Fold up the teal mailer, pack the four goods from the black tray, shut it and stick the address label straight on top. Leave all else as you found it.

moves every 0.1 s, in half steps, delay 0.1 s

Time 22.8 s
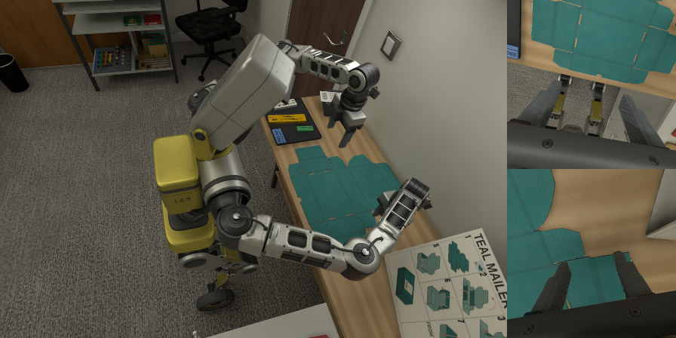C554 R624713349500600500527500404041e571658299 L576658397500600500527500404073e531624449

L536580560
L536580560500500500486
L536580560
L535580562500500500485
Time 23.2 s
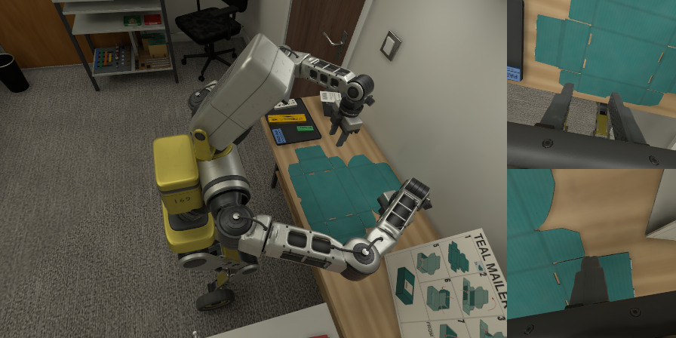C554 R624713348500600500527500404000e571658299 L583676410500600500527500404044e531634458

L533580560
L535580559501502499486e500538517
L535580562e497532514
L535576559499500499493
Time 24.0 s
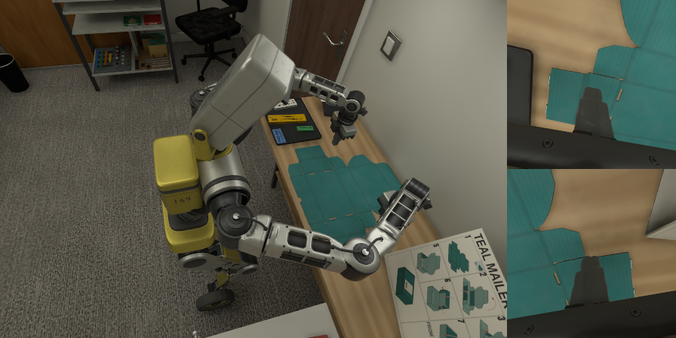C554 R624713348500600500527500404000e571658299 L597708435499600499526500404000e531651464

L507516513
hold
hold
hold
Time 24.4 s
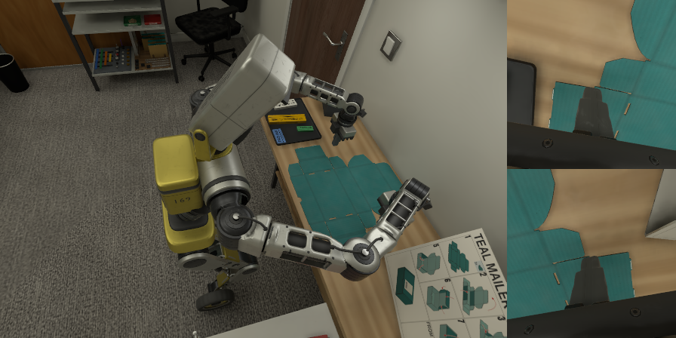C554 R624713348500600500527500404000e571658299 L599713438500600500526500404000e532653463

R500508500 L490504459
R500516500 L478508417500500500519
R501526499 L474510398e514494474
R503532500 L474510401500500500540e517496472
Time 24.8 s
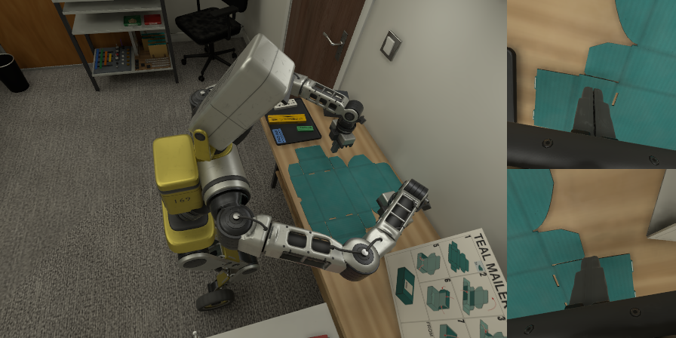C554 R624715348500600500527500404000e571659299 L596714427500600500526500404016e533654462

R503534500 L474510404500500500540e519504466
R503530500 L474512404499500501540e517500463
R501532499 L474522407499500501531e519508457
R503524500 L478526417
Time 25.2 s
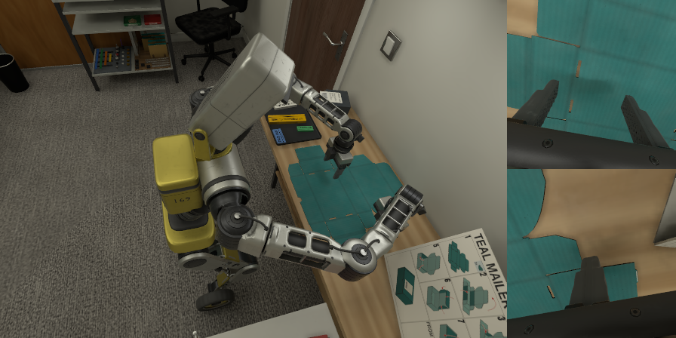C554 R625722348500600500526500404000e571662300 L591717406500600500526500404090e537653455

R500522500 L485542446
R500520500 L494554480
R501522504 L500558497
R500524508 L500554500
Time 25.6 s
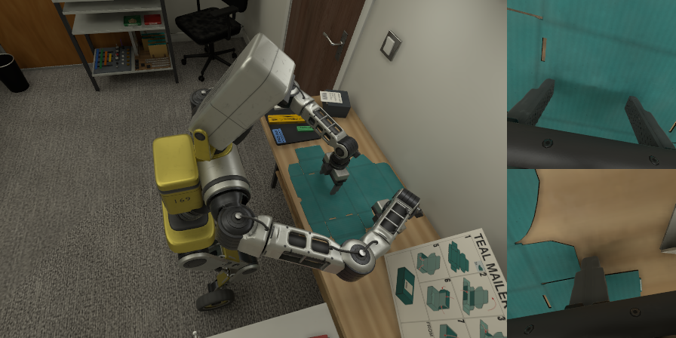C554 R625727348500600500527500404000e571664300 L588726396500600500527500404090e539658448

R496518513 L500532500
R495506517503502500500 L500524500
R500496514509500503500
R500486511516500504500
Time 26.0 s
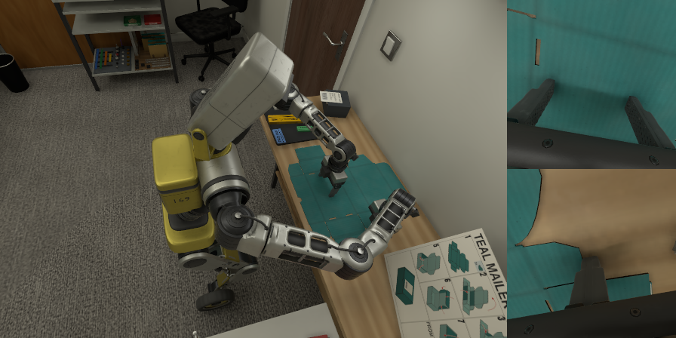C554 R624729350500600502526502403000e571666301 L588729396500600500527500404090e539661448

R500476514523500505500
R499470516527498507500
R497468520530498507500
R496468527528500508500 L500524500500502500500
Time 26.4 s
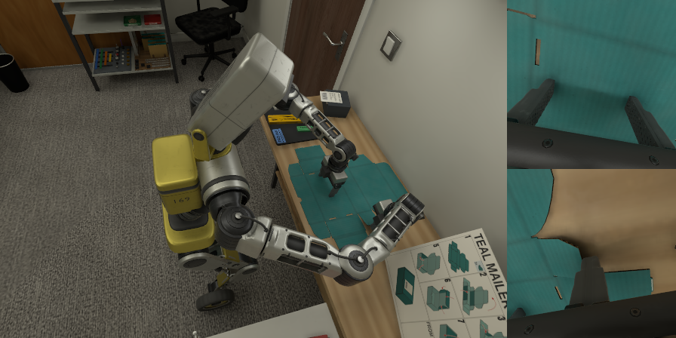C554 R624723352495598519525519405000e570666297 L588729396500600500527500404090e539661448

R492474543520500505500
R488482555507498501500
R482500572499498499500e513494538
R485514569493500499500e510492544
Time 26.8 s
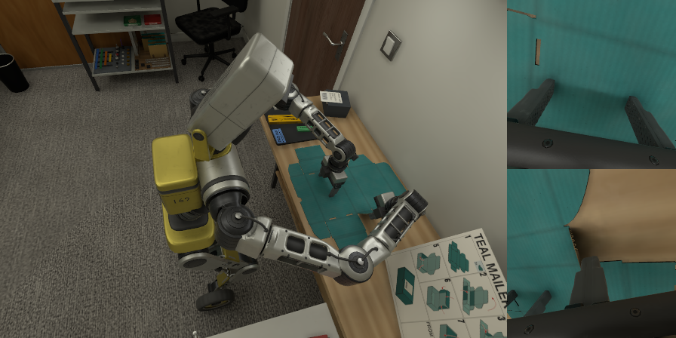C554 R621719360494596526526527407000e570666298 L588729396501600500527500404090e539661448

R485524564493500499500e510504549
R488532555493500499500e506512545
R491540541499500501500e503516534
R495538528504500501500
